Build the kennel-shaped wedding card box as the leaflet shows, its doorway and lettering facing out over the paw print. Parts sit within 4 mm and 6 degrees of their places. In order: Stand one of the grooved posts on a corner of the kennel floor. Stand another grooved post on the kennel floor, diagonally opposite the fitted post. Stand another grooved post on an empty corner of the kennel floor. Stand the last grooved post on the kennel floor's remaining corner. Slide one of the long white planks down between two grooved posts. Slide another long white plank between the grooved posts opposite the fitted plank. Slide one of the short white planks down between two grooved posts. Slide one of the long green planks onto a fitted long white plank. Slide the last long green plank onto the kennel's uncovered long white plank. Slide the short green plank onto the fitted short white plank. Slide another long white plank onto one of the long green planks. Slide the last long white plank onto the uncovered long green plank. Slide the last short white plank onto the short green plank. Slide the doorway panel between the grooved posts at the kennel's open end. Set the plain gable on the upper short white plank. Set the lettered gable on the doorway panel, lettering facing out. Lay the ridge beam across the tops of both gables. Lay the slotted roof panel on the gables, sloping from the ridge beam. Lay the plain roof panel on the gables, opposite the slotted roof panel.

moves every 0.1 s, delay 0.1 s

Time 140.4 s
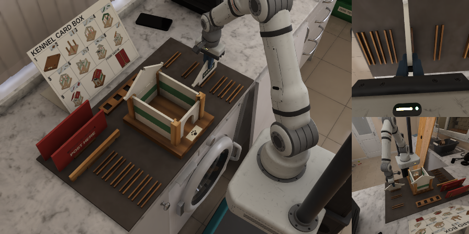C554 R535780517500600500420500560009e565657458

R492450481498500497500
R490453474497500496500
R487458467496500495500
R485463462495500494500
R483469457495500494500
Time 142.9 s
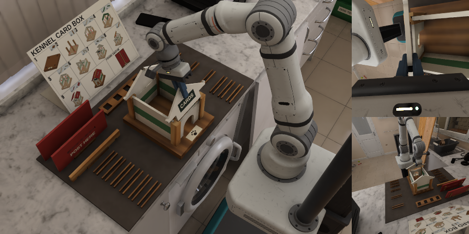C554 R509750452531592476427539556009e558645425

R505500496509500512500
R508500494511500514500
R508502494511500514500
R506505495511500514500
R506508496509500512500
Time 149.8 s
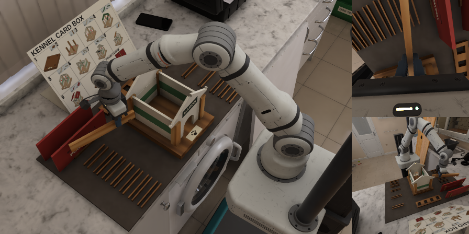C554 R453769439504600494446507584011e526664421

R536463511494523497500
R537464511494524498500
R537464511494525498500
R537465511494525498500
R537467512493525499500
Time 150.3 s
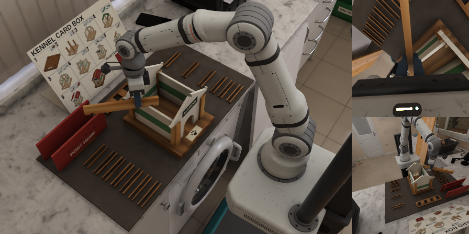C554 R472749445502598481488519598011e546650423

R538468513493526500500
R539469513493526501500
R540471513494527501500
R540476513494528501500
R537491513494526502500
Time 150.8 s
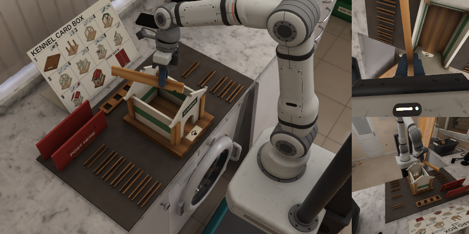C554 R493732452488595471536531588011e569641420

R532507512495522503500
R518519507497513502500
R506522502
R500515500
hold
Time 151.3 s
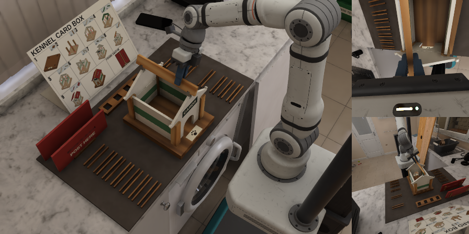C554 R504738456477593470556538574011e578639417

hold
R500499500
hold
hold
R500507500
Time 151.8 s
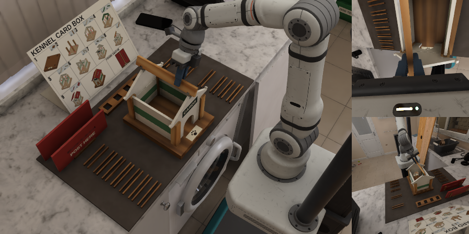C554 R504739456478593470556538574011e578639417

R500513500
R499511501
R500504501
R502502501501500499500
R502502502503500498500
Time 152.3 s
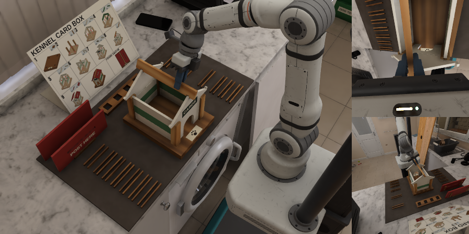C554 R504743456478593470556537574011e576640419

R501503501507500495500
R500502499511500491500
R499502498514500489500
R499503499515500489500
R499504500513500491500
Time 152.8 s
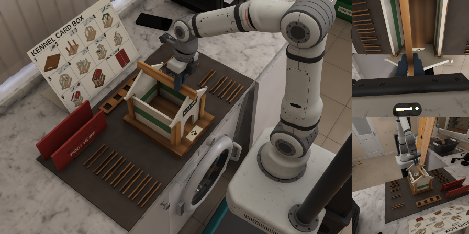C554 R504744456491599488560515579011e575639416

R499504500510500493500
R499504500506500496500
R500504499
hold
hold
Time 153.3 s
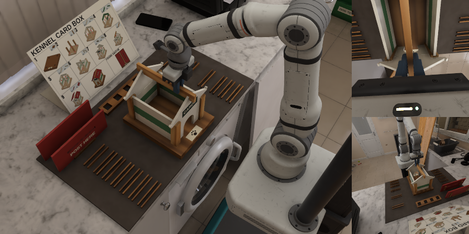C554 R504747456500600501560500580011e573640415

hold
R500500500500500500515
hold
hold
hold
hold
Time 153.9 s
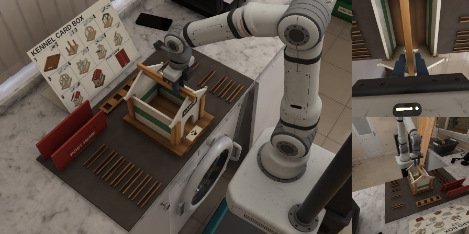C554 R504747456500600500560500580026e573640415

hold
R500492500
R500479500
R492472500499506499500
R478472500497515497500
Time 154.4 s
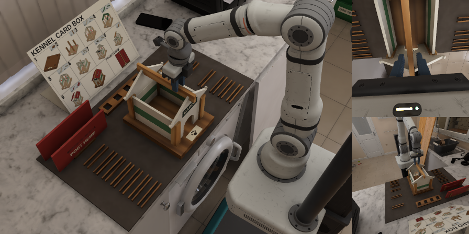C554 R504741456500600500561500579026e575639414

R463483501495524495500
R453497501494531495500
R449508500493534496500
R448514499492534497500
R448517500492534498500
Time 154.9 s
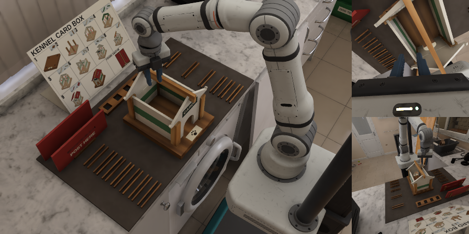C554 R481737456505599488592500538026e559644421

R448520500492534499500
R448523500492533500500
R449525500492532501500
R451529500493530503500
R454532501494529503500
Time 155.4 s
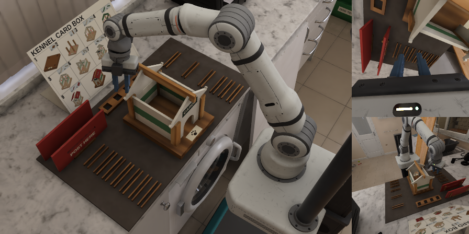C554 R453749456495596473597499477026e537658432

R458536501494526503500
R463540501495522504500
R474539501497517504500
R486532501499510503500
R495521501
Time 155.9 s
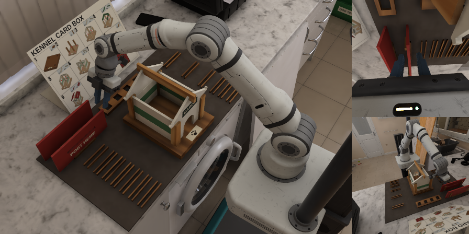C554 R435769456479593470581500441026e523671437

R499510501500501501500
hold
hold
hold
hold
R500511500
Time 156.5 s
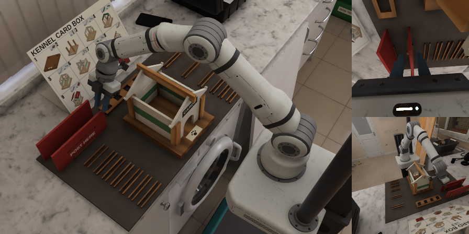C554 R434773456477593471580500440026e522674438

R500523500
R500531500
R500531500
R500528500
R500523500501500500500
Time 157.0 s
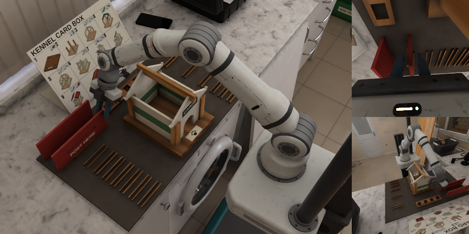C554 R434785456477593471580500440026e518679439

R500513500
hold
hold
hold
hold
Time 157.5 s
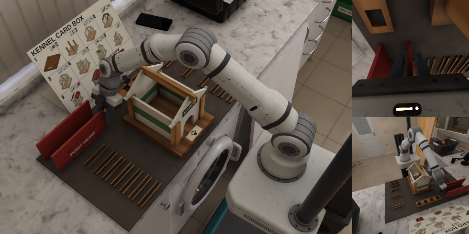C554 R434791456477593471580501440026e516682440

R500500500500500500474
hold
hold
hold
hold
hold
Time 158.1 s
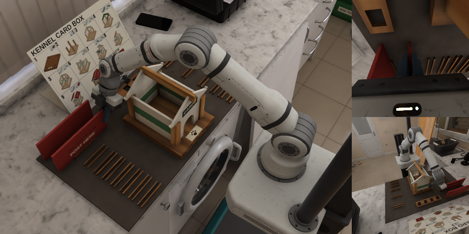C554 R434791456478593471580501440008e516682440

R500492500
R500479500
R500463500
R501452500500499500500
R503447501500496500500
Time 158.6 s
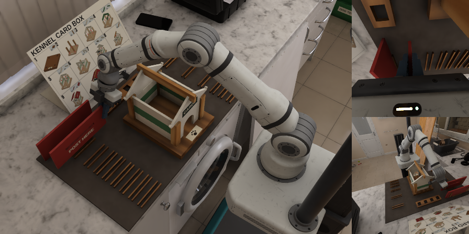C554 R434783456478593472580501440008e518678439

R505446503499492500500
R509446506499487500500
R512447509499481500500
R516450511499475500500
R519453513499469500500
